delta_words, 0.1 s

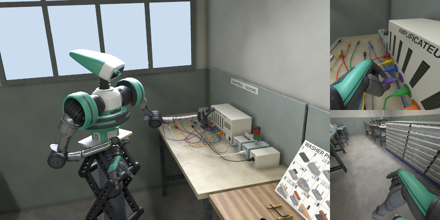R -242 759 1231, 50 80 -32, -55 1 -84, 72, tips 15 -12 123, 15 106 124, 6 43 74, -10 40 66, -22 39 60. L 322 793 1982, 55 82 15, 26 0 -97, 2, tips 15 -34 124, 16 -57 125, 7 -46 63, -10 -42 56, -22 -42 51. Base. Camera 850, -1 30 95, 100 5 0

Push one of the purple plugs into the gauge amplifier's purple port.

R right 0 close 1t500500500i500500500m500500500r500500500l500500500 L right 5 up 1 away 1 tipaway 0 close 2t503476490i505524489m500500500r500500501l500500500 B500500500
